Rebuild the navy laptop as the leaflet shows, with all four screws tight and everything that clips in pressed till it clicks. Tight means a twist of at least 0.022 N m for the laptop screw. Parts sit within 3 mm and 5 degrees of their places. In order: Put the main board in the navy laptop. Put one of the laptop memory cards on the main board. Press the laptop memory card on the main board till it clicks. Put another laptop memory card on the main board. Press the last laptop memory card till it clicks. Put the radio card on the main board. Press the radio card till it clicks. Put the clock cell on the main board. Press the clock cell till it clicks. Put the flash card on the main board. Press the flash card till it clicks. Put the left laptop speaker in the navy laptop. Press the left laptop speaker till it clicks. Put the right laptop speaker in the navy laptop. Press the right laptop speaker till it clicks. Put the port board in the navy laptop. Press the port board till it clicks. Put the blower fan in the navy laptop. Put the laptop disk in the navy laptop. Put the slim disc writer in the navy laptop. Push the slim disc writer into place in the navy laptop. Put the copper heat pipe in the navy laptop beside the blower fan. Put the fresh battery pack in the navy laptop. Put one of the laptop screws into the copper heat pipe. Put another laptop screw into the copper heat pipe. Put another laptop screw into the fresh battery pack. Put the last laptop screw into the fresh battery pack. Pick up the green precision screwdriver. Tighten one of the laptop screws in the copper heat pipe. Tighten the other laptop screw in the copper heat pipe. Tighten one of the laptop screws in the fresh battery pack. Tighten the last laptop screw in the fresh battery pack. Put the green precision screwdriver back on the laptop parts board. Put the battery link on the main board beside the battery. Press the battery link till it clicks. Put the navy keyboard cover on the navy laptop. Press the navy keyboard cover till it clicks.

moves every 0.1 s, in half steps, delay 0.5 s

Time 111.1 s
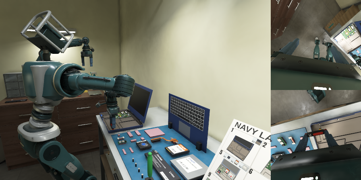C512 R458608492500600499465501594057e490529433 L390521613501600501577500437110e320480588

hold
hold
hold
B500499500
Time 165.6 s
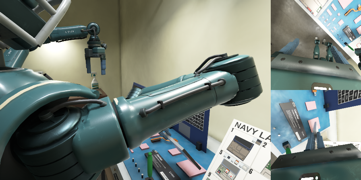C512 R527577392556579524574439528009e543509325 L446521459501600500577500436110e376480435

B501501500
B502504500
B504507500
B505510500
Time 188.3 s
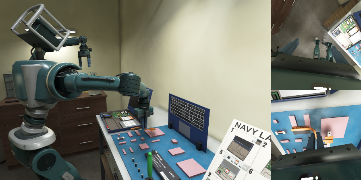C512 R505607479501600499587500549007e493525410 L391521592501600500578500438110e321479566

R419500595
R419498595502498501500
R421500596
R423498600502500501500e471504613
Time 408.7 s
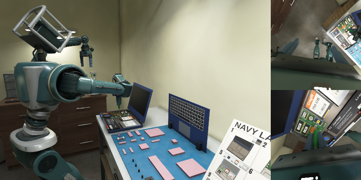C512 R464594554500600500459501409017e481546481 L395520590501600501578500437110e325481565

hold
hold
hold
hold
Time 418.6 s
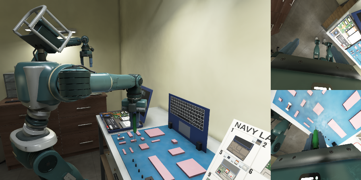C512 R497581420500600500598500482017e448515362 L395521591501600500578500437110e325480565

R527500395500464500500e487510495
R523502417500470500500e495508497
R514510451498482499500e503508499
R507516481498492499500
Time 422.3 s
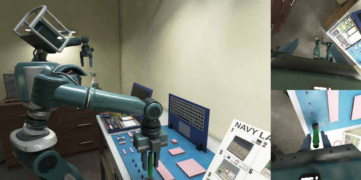C512 R510593374500600500594500535034e438521358 L395520591501600500578500437110e325480565

R483476545e497494501
R470492579e497494501
R461498606500500500520e502498501
R455500618
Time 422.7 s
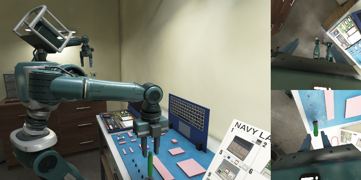C512 R509579374500600500594500535034e436517358 L395521591501600500578500437110e325480565

R454500620
R453502622
R454502623e553504514
R454502623e569510520
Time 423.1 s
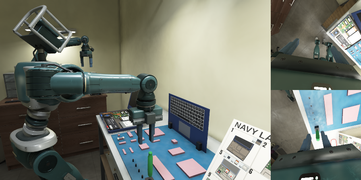C512 R504576389500600500594500535038e435516358 L395521591501600500578500437110e325480565

R455506621e581514526
R457518613502502501500e591516538
R459534605e595520547
R464554596e594524553
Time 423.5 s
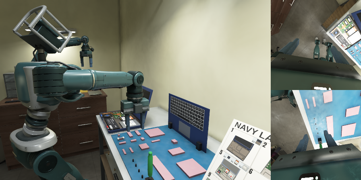C512 R494576414500600499594500535054e443515360 L395521591501600500578500437110e325480565

R467572589
R469588581
R473596574
R475592566
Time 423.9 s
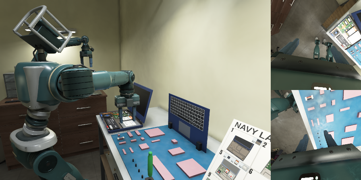C512 R485579438500600499594500535054e461518367 L395521591501600501578500437110e325480565

R479580554
R486560536
R494542515
R499522502
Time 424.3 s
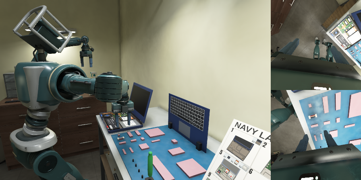C512 R478597455500600499594500535054e480526382 L395521591501600500578500437110e325481565

hold
hold
hold
hold
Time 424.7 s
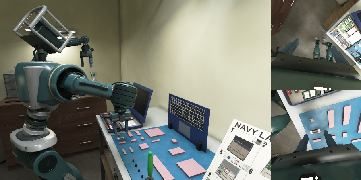C512 R475610463500600499594500535054e488534392 L395521591501600500578500437110e325481565

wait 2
R499512497497500501500
R497522494496498500500
R497526496
R499522497
R500514500
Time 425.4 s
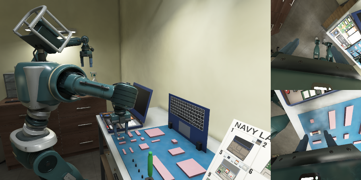C512 R475611463500600500594500535054e487534392 L395521591501600500578500437110e325481565

hold
hold
R500500500500500500471
hold
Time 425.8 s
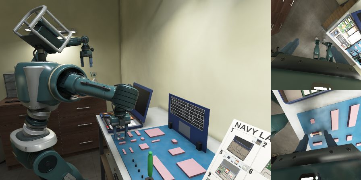C512 R475616462500600498593501536054e488536394 L395521591501600500578500437110e325481565

hold
hold
hold
hold
hold
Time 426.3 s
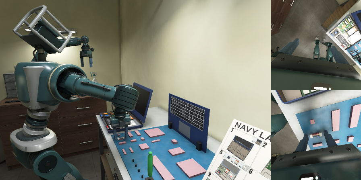C512 R475616462500600498593501536049e488536394 L395521591501600500578500437110e325481565

hold
R500484500
R499470506
R493466526
R487472552
R478474586502500501500e535536581
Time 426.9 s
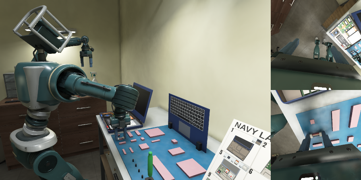C512 R475616462500600498593501536039e488536394 L395521591501600500578500437110e325481565

R473476610e539544612
R471482622e534546630
R469490626e521542637
R468496627502498501500e508536637
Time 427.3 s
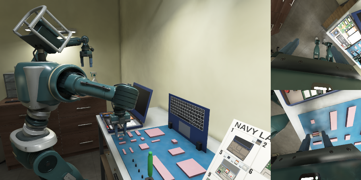C512 R474611465500600498593501536039e490538397 L395521590501600500578500437110e325481565

R466498627e496528633
R467500625
R469500626503500499500
R469500626
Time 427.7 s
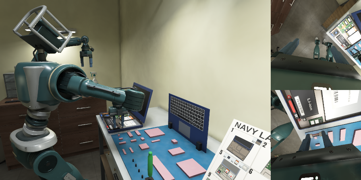C512 R469607488500600498593501536039e497547423 L395521591501600501578500437110e325480565

R468500623504498500500
R473502605
R481504580
R490514545
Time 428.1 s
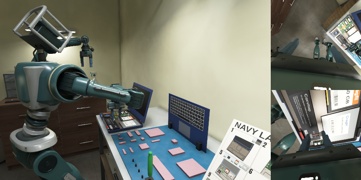C512 R462606515499600498593501536039e494552451 L395521591501600500578500437110e325481565

R497522519
R501520503
hold
hold
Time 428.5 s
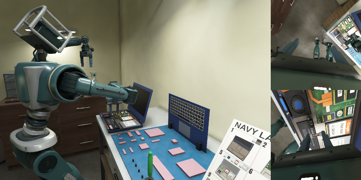C512 R456607538500600500593501537039e486552471 L395521591501600500578500437110e325481565

hold
hold
hold
hold
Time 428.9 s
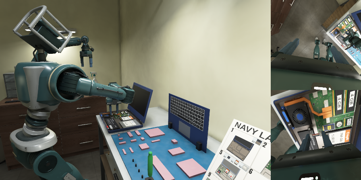C512 R455610542500600500593500537039e485554473 L395521591501600500578500437110e326481565

R500508500498500499500
R500514500
R497520501
R500520500
R500518500
R500514500
hold
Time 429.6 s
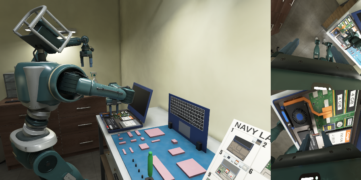C512 R455611542500600500593500537039e484554473 L395521591501600500578500437110e325481565

R500504500
R500502500
hold
hold
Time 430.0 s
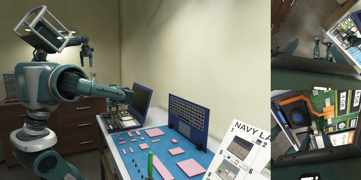C512 R455615542500600500593500537039e484556473 L395521591501600500578500437110e325481565

hold
hold
R500502500499500502510
R500502500499500502507
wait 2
R500494500
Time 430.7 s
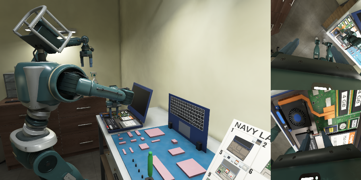C512 R455615542500600500593500537039e484556473 L395521591501600500578500437110e325481565

R500488500
R500484500
R499486502
R499490502
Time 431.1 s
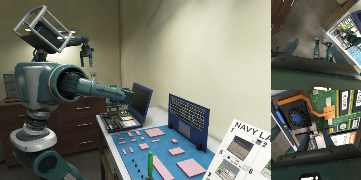C512 R455616542499600499593501537046e484556473 L395521591501600500578500437110e325481565

R500494500
hold
hold
R502500501500500500476
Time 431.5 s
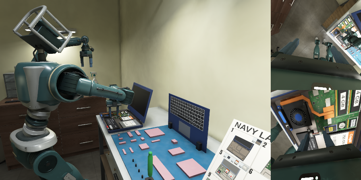C512 R455613542499600499593501537046e484555473 L395521591501600500578500437110e325481565

hold
hold
hold
hold
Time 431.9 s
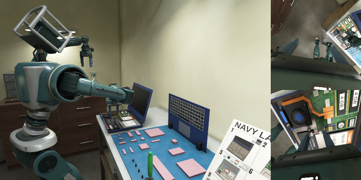C512 R455612542499600499593501537046e484555473 L395521591501600500578500437110e325481565

hold
hold
R498508499
R498518499
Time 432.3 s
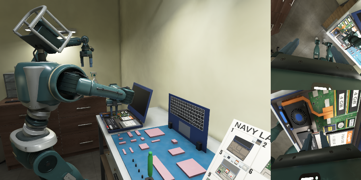C512 R455612542499600499593501537022e484555473 L395521591501600500578500437110e325481565

R501524498
R500524500
R500528500
R500534500
R500534500497500501500
hold
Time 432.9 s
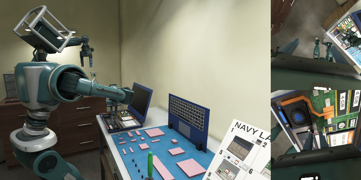C512 R455614542500600499593501537022e484556473 L395521591501600500578500437110e326481565

hold
hold
hold
R500518500
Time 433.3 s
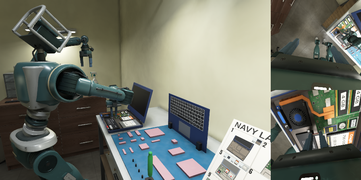C512 R455614542500600500593500537022e483556473 L395520590501600501578500437110e325480565

R500502500
R499482502
R502464501502500501509
R511460492
R524468479504502502500
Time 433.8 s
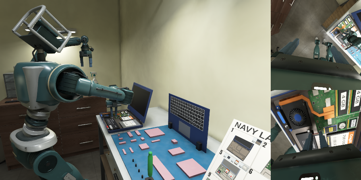C512 R455614542501600499593500537022e483556473 L395520590501600501578500437110e325481565

R543466459507504504500
R562454445512506504500
R572446434512508504500
R576442431512508504500
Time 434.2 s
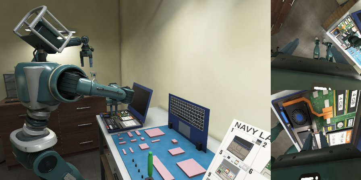C512 R456609542500600500593500537031e485553473 L395520591501600500578500437110e326481565

R579442430512508504500
R579442430513508505500
R579444430513508505500
R579442430512508504500
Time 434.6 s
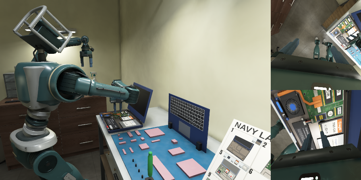C512 R467600531498600507594500533031e493549457 L395520591501600500578500437110e326481565

R577442429512508504500
R577442429512508502500
R579444430512508502500
R579442430512508502500
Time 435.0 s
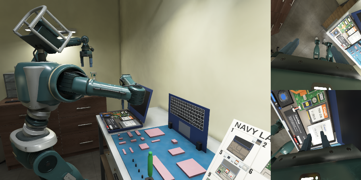C512 R484588517495598517596500528031e498543434 L395521591501600500578500437110e325481565

R579442430512508502500
R579442430512508502500
R579442430512508502500
R579442430512508502500
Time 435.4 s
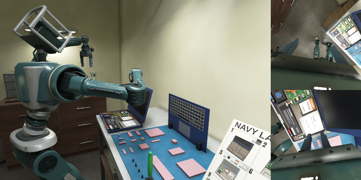C512 R500575502495596526598499522031e497537414 L395521591501600500578500437110e325481565

R579442430512508502500
R579442430512508502500
R580440429513508500500
R579442430513508500500
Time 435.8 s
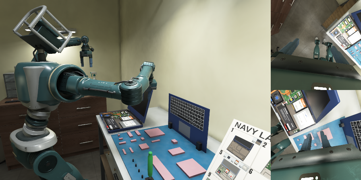C512 R517563487495593535599499516031e492532401 L395521591501600500578500437110e325481565

R579442430513510500500
R578442432513510500500
R575444433513508500500
R570450439511506501500e520482540 Le502500501
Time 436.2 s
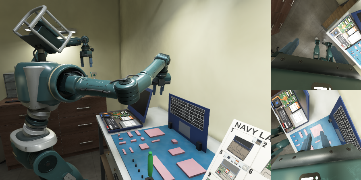C512 R533550473496589545599499511031e490530396 L395521591501600500578500437110e325481565

R552464455506506501500
R533476475504504500500
R515490488
hold
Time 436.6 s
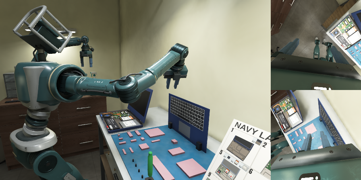C512 R550538458499584554600499504031e492528399 L395521591501600500578500437110e325481565

hold
hold
B499499501
B497496502
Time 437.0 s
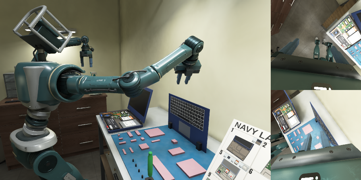C512 R557532451499582558600500502031e494525405 L395521591501600500578500437110e325481565

B494492505
B490488508
B486484511
B483479513
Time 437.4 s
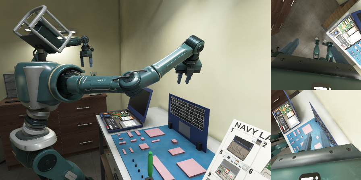C512 R557532451500582557600499502031e494525405 L395521591501600500578500437110e325481565

B481476515
B478473518
B475470520
B473466522
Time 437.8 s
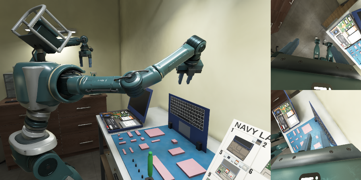C512 R559532449499582557600499504031e496525402 L394521585501600500579500439110e324481558

B472464523
B471463524
B469461525
B468460526
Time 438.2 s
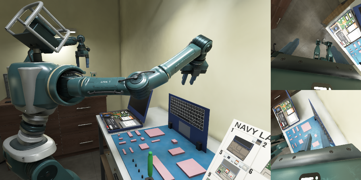C512 R562532445496582557600499509031e502525394 L390521572501600500582500443110e323481542

B468459526
B468460526
B468460526
B469461526
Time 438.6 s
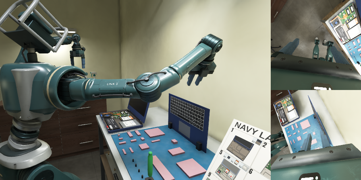C512 R568532439492582557599499516031e511525385 L387521554501600500586500449110e322481519

B470462525
B471464523
B472466522
B475468520
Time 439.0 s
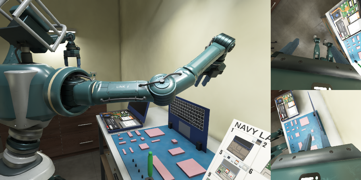C512 R574532433487582556597499523031e522525374 L385521534501600501590500455110e322481494

B477471519
B480475516
B482479514
B486482511
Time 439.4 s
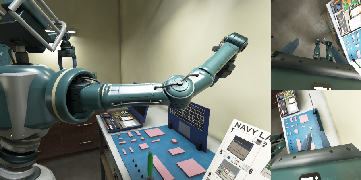C512 R580532428483582555595499530031e532525366 L384521516501600501592500462110e325481472

B489486509
B492490507
B495495504
hold
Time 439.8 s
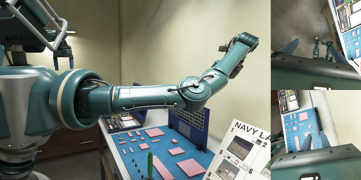C512 R584532425481582554594499534031e539525361 L385520503501600501594500466110e327481456

hold
hold
hold
hold
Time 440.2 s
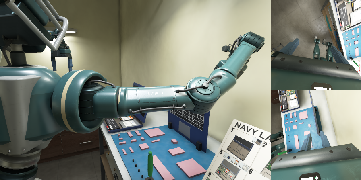C512 R586532424480582554593499536031e543525358 L385520497500600501595500468110e329481449

R500502500 L500504500
R500514500e500514500 L500514500e500514500
R500530500e500530500 L500530500e500530500
R500544500e501542498 L500544500e500542500
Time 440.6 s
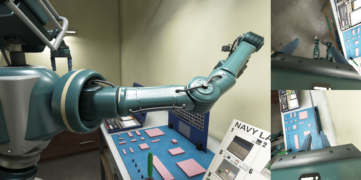C512 R586532424480582554593499536031e543525358 L385521498501600501595500468110e328481450

R500554500e501548494 L500552500e497548501
R500554500e500550496 L500552500e497548501
R500548500e501546498 L500548500e499546502
R500540500e499542502 L500542500e500542500
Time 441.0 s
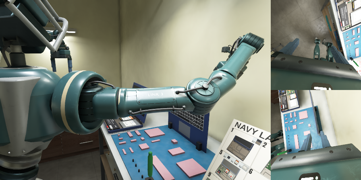C512 R586536424480582554593499536031e543528358 L385524497500600501595500468110e328484450

R500542500e500542500 L500542500e500542500
R500542500e500542500 L500542500e500542500
R500540500e500542500 L500542500e500542500
R500532500e500538504 L500532500e503538499
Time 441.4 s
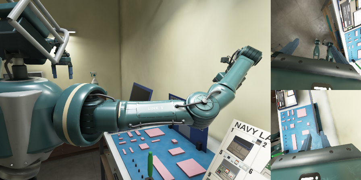C512 R586546424480582554593499536031e543538357 L385534497501600501595500468110e328493450

R500518500e500526509 L500516500e505526498
hold
L500500500
hold
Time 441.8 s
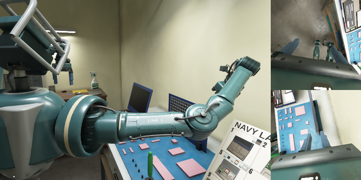C512 R586555424480582554593499536031e543547357 L385543498501600501595500468110e328502450

hold
R499502497500502500500
R497502494
hold
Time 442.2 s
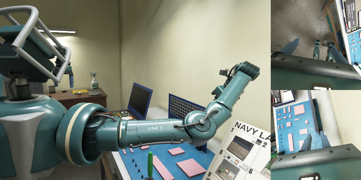C512 R586557424480582554593499536031e543550359 L385545498501600501595500468110e329505449

hold
hold
hold
hold
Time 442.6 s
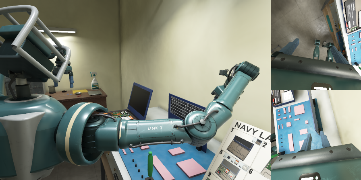C512 R586557423480582554593499536031e543550357 L385546498501600501595500468110e328506450

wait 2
R499510506
R495520513
R494530520501502498500
R493534521
R492534520500500500500
R493532521
